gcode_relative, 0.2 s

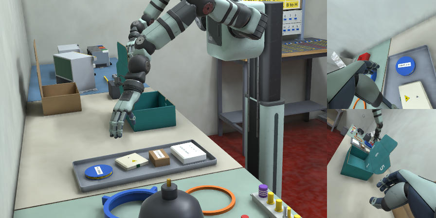R 399 -341 200, 1 32 -95, 59 76 26, 26, tips 12 20 105, 18 59 106, 4 58 106, -11 59 102. L 618 430 129, 0 1 -100, -68 -73 -1, 81, tips 13 19 99, 18 -97 99, 3 -98 101, -11 -98 97. Base. Camera 809 1564 537, -26 -92 -29, -96 29 -5

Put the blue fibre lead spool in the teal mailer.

T1 G91 G1 X0.7 Y-0.3 Z0.4 A0.0 B0.0 C0.0 S25.3
T2 G91 G1 X0.8 Y0.1 Z-0.5 A0.0 B0.1 C0.0 S80.6
M100 (base) 41.3 5.2 0.0
